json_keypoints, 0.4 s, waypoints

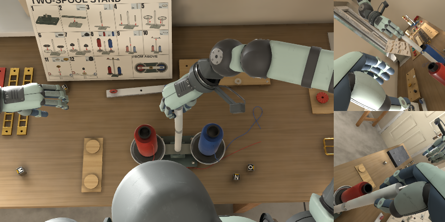R 375 3 1127, 0 0 -100, -25 97 0, 11, tips 13 28 105, 20 53 106, 5 49 105, -8 36 47. L 383 283 1136, 9 -41 -91, -18 89 -42, 45, tips 13 -11 105, 18 -68 106, 3 -68 106, -10 -69 102. Base. Camera 77 30 1935, 35 0 -94, -3 -100 -1
{"right": {"points": [375.0, 3.4, 1247.1, 379.0, -11.7, 1127.2, 371.3, 18.3, 1127.1], "thumb": [12.9, 27.7, 104.8], "index": [19.7, 53.2, 105.8], "middle": [4.8, 49.3, 105.1], "ring": [-8.4, 36.2, 46.9]}, "left": {"points": [372.7, 332.6, 1244.7, 377.1, 311.6, 1122.2, 389.1, 254.0, 1149.7], "thumb": [12.6, -10.7, 104.9], "index": [17.5, -68.2, 105.5], "middle": [3.3, -68.1, 105.7], "ring": [-10.5, -68.7, 102.3]}, "base": [0.0, 0.0, 0.000]}

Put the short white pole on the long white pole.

{"right": {"points": [374.5, 3.1, 1241.0, 377.1, -6.7, 1121.0, 372.2, 12.7, 1120.9], "thumb": [12.9, 43.7, 99.8], "index": [18.7, 44.2, 102.8], "middle": [5.3, 41.8, 102.2], "ring": [-8.3, 35.6, 47.0]}, "left": {"points": [372.1, 332.6, 1244.9, 376.6, 311.9, 1122.4, 388.6, 253.9, 1150.0], "thumb": [12.7, -10.4, 104.9], "index": [17.5, -68.4, 105.5], "middle": [3.3, -68.2, 105.7], "ring": [-10.4, -68.9, 102.3]}, "base": [0.0, 0.1, 0.000]}
